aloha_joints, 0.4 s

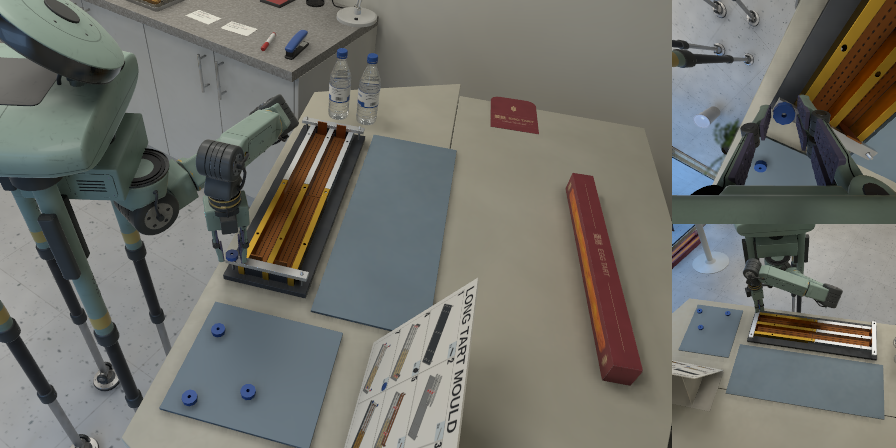R joints -42 102 48 138 49 107 149, 429 -117 73, 0 0 -100, 97 25 0, 33. Torso joints 605. Base. Camera 598 -910 933, 5 72 -69, 100 -1 5
[-0.738, 1.777, 0.837, 2.415, 0.861, 1.860, 2.594, 0.28, 0.605, 0.000, 0.000, 0.000]

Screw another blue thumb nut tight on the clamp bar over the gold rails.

[-0.726, 1.841, 0.821, 2.355, 0.824, 1.853, 2.517, 0.32, 0.605, 0.000, 0.000, 0.000]
